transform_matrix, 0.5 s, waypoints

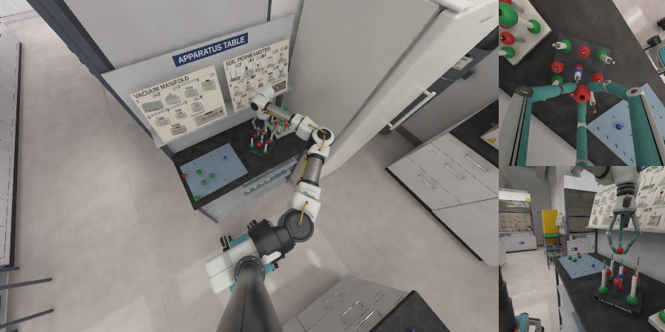R 634 -430 201, 0 0 -100, -39 92 1, 23, tips 0 -17 199, 14 8 199, -18 10 199. Base. Camera 36 -39 1108, 39 -19 -90, -45 -89 0
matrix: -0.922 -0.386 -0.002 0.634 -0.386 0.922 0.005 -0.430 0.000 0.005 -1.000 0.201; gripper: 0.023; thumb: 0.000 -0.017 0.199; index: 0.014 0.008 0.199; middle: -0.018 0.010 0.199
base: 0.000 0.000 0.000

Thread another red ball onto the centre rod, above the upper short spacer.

matrix: -0.923 -0.385 0.002 0.639 -0.385 0.923 -0.003 -0.442 -0.001 -0.004 -1.000 0.201; gripper: 0.008; thumb: 0.000 -0.010 0.197; index: 0.003 0.004 0.196; middle: -0.007 0.004 0.195
